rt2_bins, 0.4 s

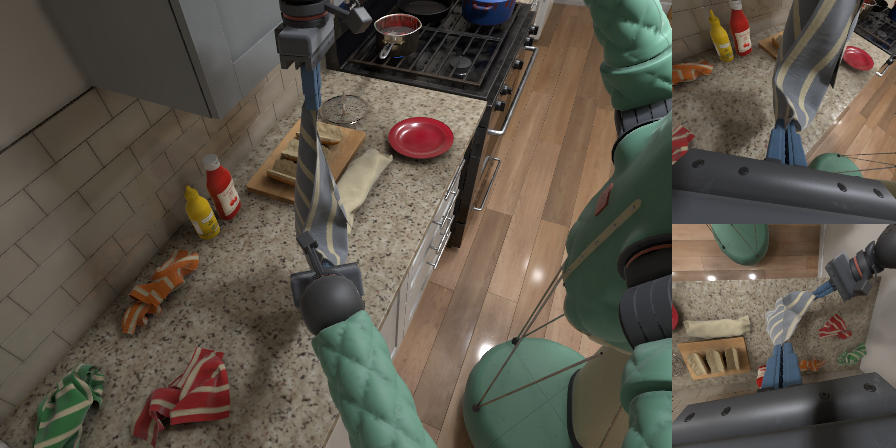R 677 143 965, -1 13 -99, -6 99 13, 2. L 634 288 705, 38 -65 -66, -87 -49 -2, 2. Base. Camera 411 681 1366, 27 -58 -76, -94 -33 -8

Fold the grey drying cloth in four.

0 122 118 116 133 131 78 255 127 146 145 144 140 110 255 128 128 128
